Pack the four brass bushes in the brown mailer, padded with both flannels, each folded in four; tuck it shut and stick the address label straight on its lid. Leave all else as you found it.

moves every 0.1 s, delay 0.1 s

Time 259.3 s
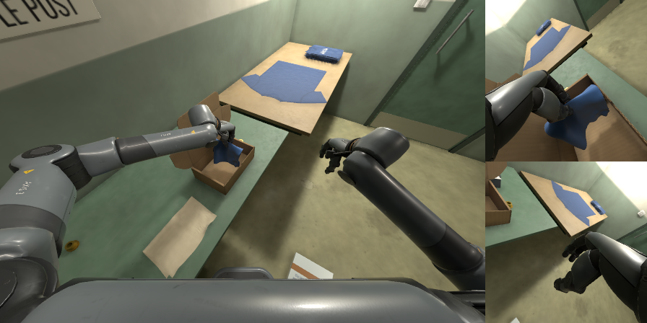C552 R577616336500600500514500599050t517513624i527580625m506580624r484580621e618595238 L485633377499600500448500415000t516463624i524446625m506447625r487451622e406571296 E500552

L494492489
L492490486
L492489486
L492489486
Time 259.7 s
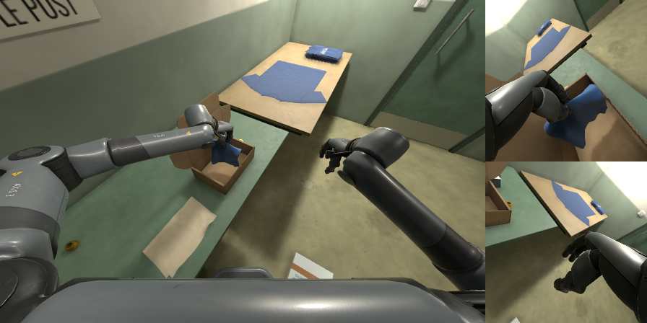C552 R577616336500600500514500599050t517513624i527580625m506580624r484580621e618595238 L483630373499600500448500415000t516463624i524446625m506447625r487451622e402570294 E500552

L492490486
L491490485
L490491483
L488492481499500499500
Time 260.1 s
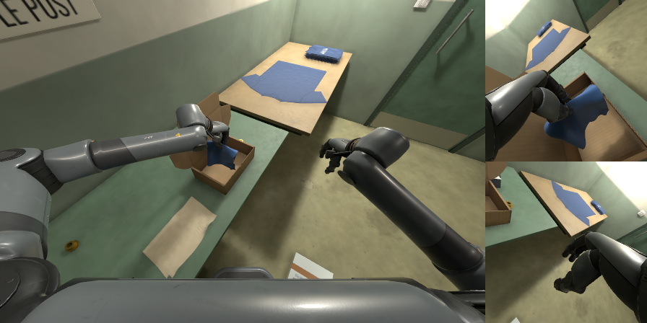C552 R577616336500600500514500599050t517513624i527580625m506580624r484580621e618595238 L479626367499600500448500415000t516463624i524446625m506447625r487451622e397567289 E500552

L487494480
L487497478
L486499477
L485500477e485488481
